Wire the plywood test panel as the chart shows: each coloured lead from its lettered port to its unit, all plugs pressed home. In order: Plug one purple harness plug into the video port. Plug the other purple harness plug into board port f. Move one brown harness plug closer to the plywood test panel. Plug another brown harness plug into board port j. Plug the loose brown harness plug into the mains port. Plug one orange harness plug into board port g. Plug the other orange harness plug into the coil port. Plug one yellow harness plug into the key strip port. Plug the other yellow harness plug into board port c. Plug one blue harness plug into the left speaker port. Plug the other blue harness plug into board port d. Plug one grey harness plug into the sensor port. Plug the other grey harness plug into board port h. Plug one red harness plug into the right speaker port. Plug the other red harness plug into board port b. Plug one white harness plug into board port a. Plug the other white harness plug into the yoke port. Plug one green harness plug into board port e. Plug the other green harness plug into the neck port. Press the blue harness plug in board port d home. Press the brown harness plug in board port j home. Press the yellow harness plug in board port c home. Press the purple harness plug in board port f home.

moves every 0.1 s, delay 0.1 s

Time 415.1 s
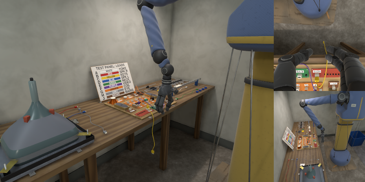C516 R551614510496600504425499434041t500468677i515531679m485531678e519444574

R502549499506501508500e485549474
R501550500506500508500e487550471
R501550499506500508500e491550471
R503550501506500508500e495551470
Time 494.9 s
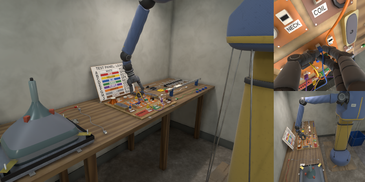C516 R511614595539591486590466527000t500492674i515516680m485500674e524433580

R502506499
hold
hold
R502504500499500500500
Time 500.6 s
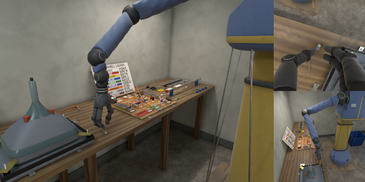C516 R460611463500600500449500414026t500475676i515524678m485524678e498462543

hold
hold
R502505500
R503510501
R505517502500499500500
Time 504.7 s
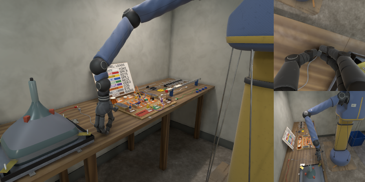C516 R462621464500600500450500414005t500483676i515509677m485514678e498467541

R501501500m500494498
hold
hold
R502499500
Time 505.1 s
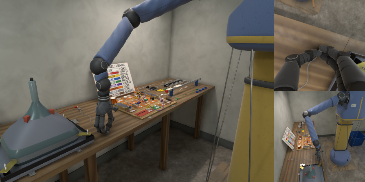C516 R462621464500600500450500414005t500483677i515509677m485513678e498467541

R503498500
R508496500500499500500
R515495500500498500500
R524495501500496500500
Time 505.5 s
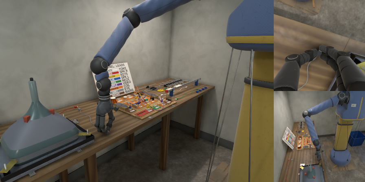C516 R464620464500600500450500413003t500484676i515508677m485513678e499466542

R531496501500495500500t500503499i500499499m500498499
R536497500500495500500
R539498500500495500500m500498499
R540500498500495500500m500497499
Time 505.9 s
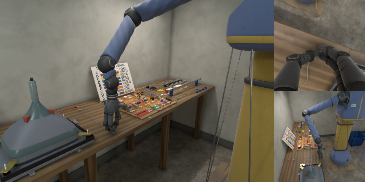C516 R476619464500600500456500410000t500487675i515507676m485511677e501465547

R540501494500495500500
R538503488500495500500
R536507483501496501500e497510490
R532514478502497502500
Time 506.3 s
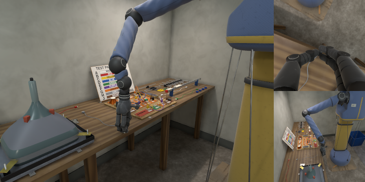C516 R492619461500600500463500407000t500487675i515507676m485511677e501468546

R528519476504498504500
R524526478506499506500
R520530482507499507500
R514534488508499508500
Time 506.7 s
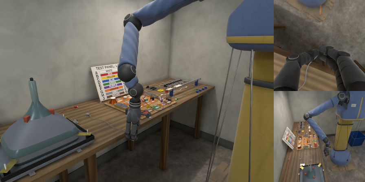C516 R503628452493600507465504406000t500487675i515507676m485511677e500480534

R510535493508500509500
R506532496507500509500e501529468
R503527498507500508500
R500519499505500506500
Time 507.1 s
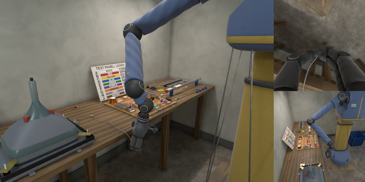C516 R506642450482597517465510407000t500487675i515507676m485511677e500493520

R501513500503500504500
R501506501t500501500i500500501
Rt500499500i500501501m500498499
hold
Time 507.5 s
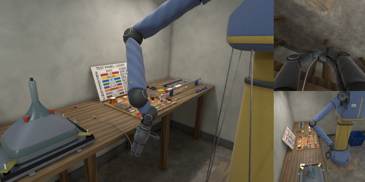C516 R506646450478595521464512407000t500487675i515507677m485511677e501496517

hold
Rt500501500m500499500
R501500500499501502500t500501500m500501500
R501500500498501503500t500499500i500502500m500502500
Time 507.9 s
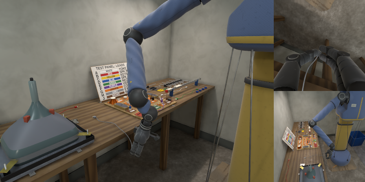C516 R505646450478595521464512407001t500486676i515508677m485511677e501496518

R501500501497501503500t500497500i500503500m500503500
R501500501497501504500t500495500i500507500m500505500
R501498501497501504500t500486501i500516501m500514501
R501489503496501504500t500486501i500518501m500515501
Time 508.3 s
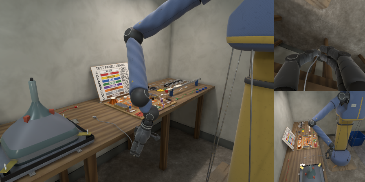C516 R506646450473595518462507408008t500482676i515512677m485515677e502496521

R499479507496502504500i500514501
R498470511496502504500t500495500m500506500
R497464513497501504500i500503500e497470528
R496461515497501504500e498467529
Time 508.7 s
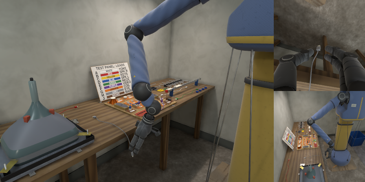C516 R504637453468594513460500408036t500470677i515528678m485528678e501487530

R496462514497501504500i500501500m500501500e500469529
R498471512497501503500e502475525
R499479508
R500489504
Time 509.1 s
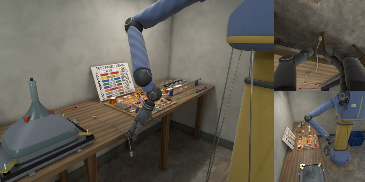C516 R503623458464593510459494409037t500469677i515529678m485529678e502477540

hold
hold
hold
hold
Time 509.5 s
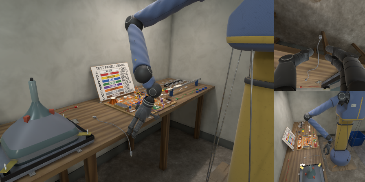C516 R503621459464593510459494409037t500469677i515529678m485529678e502477540

hold
hold
hold
R502505500498501500500
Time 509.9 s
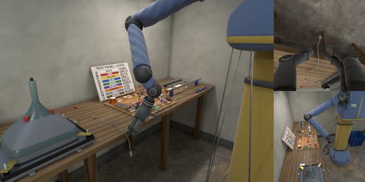C516 R503621459464593510459494409037t500469677i515529678m485529678e502477540

R502512500496502499500t500499500i500501500m500501500
R503522502492504498500
R504530503489506497500i500501500
R502536504487506497500
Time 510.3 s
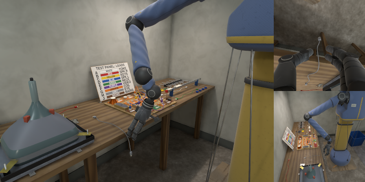C516 R503627459466594505455488412039t500468677i515530678m485530678e504477544

R499537502487506497500
R495532501489504497500e506504505
R493526501492502498500e502503500
R493517500
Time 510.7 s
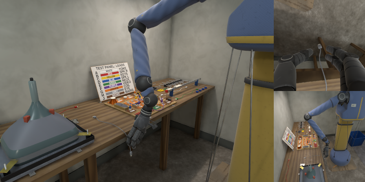C516 R502641459470595493447477418039t500468677i515530678m485530678e507480545

R495510500498501500500
hold
hold
hold
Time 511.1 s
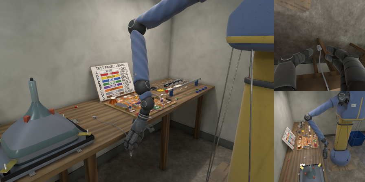C516 R500645460470595491446476419039t500468677i515530678m485530678e507481544

hold
R499504500500499500500t500504500i500496500m500495500
R496508500t500505500i500495500
R494512500t500505500i500495500m500495500
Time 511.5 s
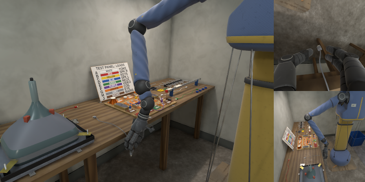C516 R500646460471595490447475419035t500470677i515529678m485528678e507482544

R493514500t500503499m500497499
R495512500t500501500i500499500m500499500
R497508501
R499504500
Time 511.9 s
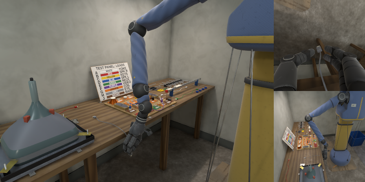C516 R497651460471595490447476419028t500474676i515525678m485525678e507485542

hold
hold
Rt500504500i500496500m500495500
Rt500505500i500495500
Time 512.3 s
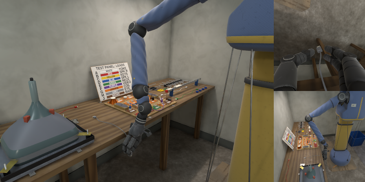C516 R497652460471595490447475419027t500474676i515524678m485524678e507485542

Rt500505500i500495500m500495500
Rt500505500i500495500m500494500
Rt500505500i500495500m500495500
Rt500505500i500495500m500494500
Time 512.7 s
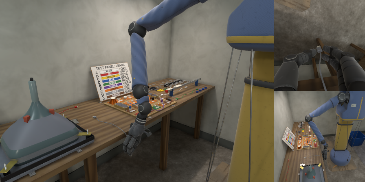C516 R497652460471595490447475419014t500481676i515518678m485517678e507485542

Rt500505500i500495500m500494500
Rt500505500i500495500m500494500
Rt500499500i500500499m500494500
Rt500501500i500497499m500498500
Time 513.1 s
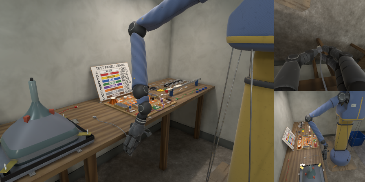C516 R497652460471595490447475419007t500484677i515516679m485510678e507485542

Rt500506498i500494498m500497499
Rt500511496i500491497m500495497
Rt500513494i500489496m500493496
hold
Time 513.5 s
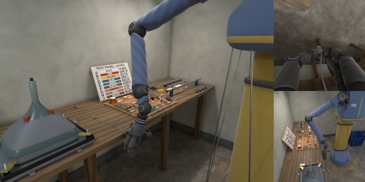C516 R497652460471595490447475419001t500486676i515516679m485505676e507485542

Rt500511496i500487496
Rt500510496i500486495
hold
R501499500i500484494m500498500
R502495499t500510496
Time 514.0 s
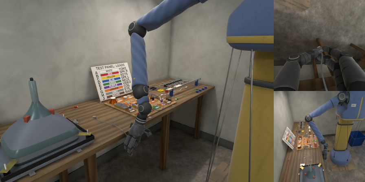C516 R497652460471595490447475419000t500488676i515517679m485503675e507485542

R503490498t500511495m500498499
R504480497501498500500m500498499
R504469497502496500500
R503458497502493499500e495471514
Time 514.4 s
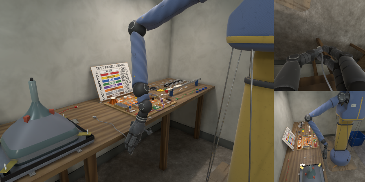C516 R497646459471595491449476418000t500488676i515517679m485502675e507480545

R502452499503489498500e494464516
R497447503503485497500e496458520
R493445507503483496500
R487444512502483494500
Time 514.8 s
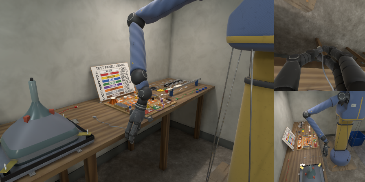C516 R497625459475596489463480409000t500488676i515517679m485502675e505464553

R483445515501484494500
R479445518499484493500
R478446520498485493500
R476446521498485493500
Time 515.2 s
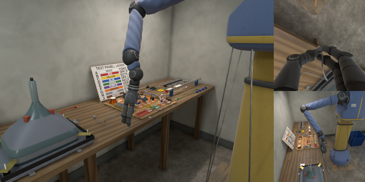C516 R490602466486598485483482403000t500488676i515517679m485502675e510446565

R477446521498485493500t500510496i500483493
R476446521497484493500
R476446521496484494500
R475447522496485495500
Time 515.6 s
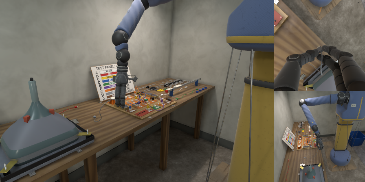C516 R480580474498598479503479402000t500487676i515517679m485502675e518431575

R475449523496485497500
R473451525495485499500
R471452525495485500500
R470453527495485501500e515489513
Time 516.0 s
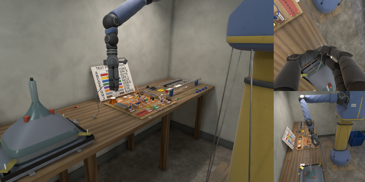C516 R469559484506596473523472407000t500487676i515517679m485502675e526422582

R470454527494485502500
R470454527494485503500
R470454528495485504500
R470455527495485504500
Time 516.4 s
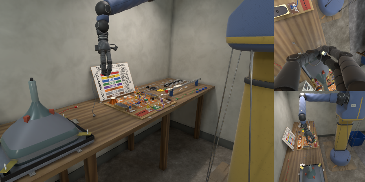C516 R457539495509594467544466417000t500487676i515516679m485502675e532418586

R470456527494486504500
R473459524494487504500
R477465520495489503500
R484475514497492502500
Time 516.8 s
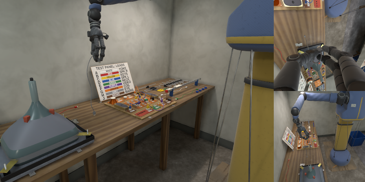C516 R445521506510591461561463430000t500487676i515516679m485502675e533417586

R491484508499495502500
R497493504500497501500
hold
hold
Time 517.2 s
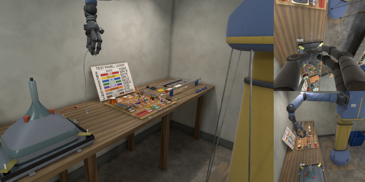C516 R441516509511591459566463435000t500487676i515516679m485502675e532417585

hold
hold
hold
hold
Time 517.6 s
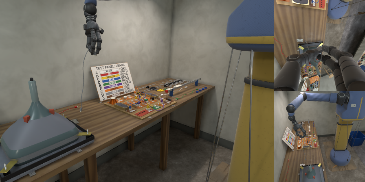C516 R441516509512591459566463435000t500487676i515516679m485502675e531417585

R502499499
R507500496499499500500t500517492i500478491m500493497
R513500491497498501500t500523488i500473487m500489494
R524501484495497501500t500523488m500489494e510498506
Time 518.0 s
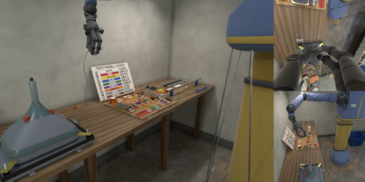C516 R442516508512590459567462436000t500488676i515516679m485500674e533416586

R533501477493495501500t500523488i500472487e514497509
R542502469491493502500e519494512
R548503466489492502500e522492513
R551502464488492502500e522492512
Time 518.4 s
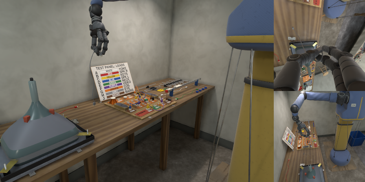C516 R456517497514586451572458446000t500488676i515516679m485499673e541414591

R550502464488492502500e520494511
R550503464488492502500
R550503464488492502500
R550502464487493503500
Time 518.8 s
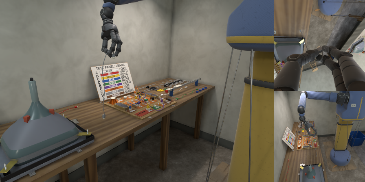C516 R473517484517579441579453459000t500488676i515516679m485499673e547412594

R551503464487493503500t500525486i500475489e515499507
R550506469489493503500e513499508
R548510476490493504500e511499505
R546519488493493505500e511497505
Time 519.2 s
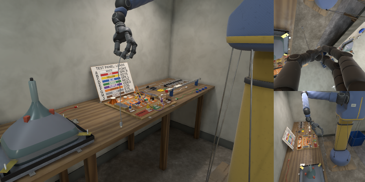C516 R496519468520569431585452477000t500489675i515517679m485499673e553411598

R543527500496494506500
R540535513498494507500
R538539521500494508500
R538541525502493508500
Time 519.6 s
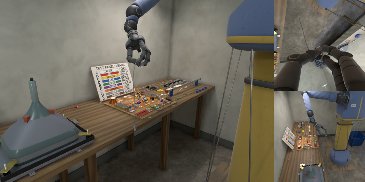C516 R513531469521567429590459488000t500489675i515517679m485499673e557408599

R538541526503493508500e507495502
R537541527503494507500
R537539529503493507500
R536534533505493506500
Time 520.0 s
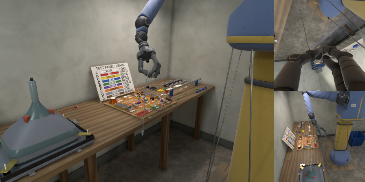C516 R528548480520572433595469495000t500489675i515517679m485499673e559406599

R535529537506492506500e507491501
R534523541507492505500e511489502
R533520544508492504500e511486502
R533518546508492503500e509484501
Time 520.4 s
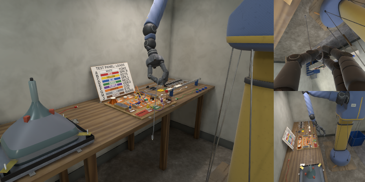C516 R542559496521578441597477504000t500489675i515517679m485499673e562401600

R534518547508491503500e507485500
R533518546508491503500e505487499
R531519546509491503500e502490498
R524520543509491502500e498495498
